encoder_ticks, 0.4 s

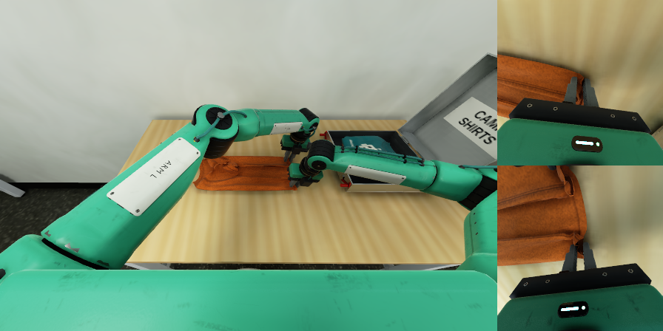R joints 69 51 -86 120 67 -74 70, 503 -186 17, 15 14 -98, 0 -99 -15, 13. L joints 88 -22 -119 39 -72 77 59, 641 -182 16, 0 12 -99, 0 -99 -12, 13. Torso joints 595. Base. Head 0 50. Camera 132 -3 581, 64 0 -77, 0 -100 0
2829,2634,1064,3411,2807,1201,2850,13,3055,1797,696,2493,1225,2928,2717,13,595,0,0,2048,2049,2618

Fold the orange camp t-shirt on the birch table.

2828,2631,1064,3409,2806,1202,2851,13,3054,1801,695,2496,1224,2926,2718,13,595,0,0,2048,2049,2618
